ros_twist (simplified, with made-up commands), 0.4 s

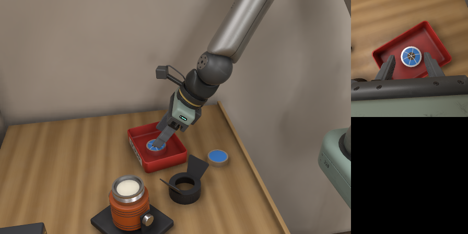R 526 -146 56, 54 -14 -83, -23 -97 1, 58. Camera 600 577 591, -13 -82 -56, -99 16 -1

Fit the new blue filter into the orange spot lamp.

twist: {linear: {x: -0.204, y: 0.093, z: 0.034}, angular: {x: 0.00, y: 0.18, z: 1.24}}
gripper: {position: 0.058}
